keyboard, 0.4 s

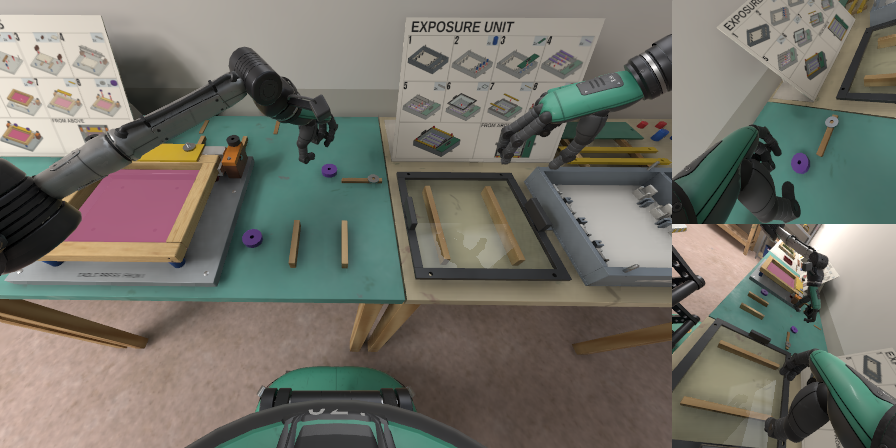R 338 282 337, 0 100 0, -96 0 26, 63, tips 15 8 124, 24 86 126, 6 86 126, -10 40 66, -21 39 59. L -37 362 447, 3 100 -3, -58 -1 -82, 25, tips 16 -20 106, 16 -75 108, 6 -44 74, -10 -40 66, -21 -39 59. Base. Head 0 46. Camera 441, 0 82 57, 100 0 0

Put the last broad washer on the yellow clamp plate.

L> d100 f15 s8 i1 q3 j1
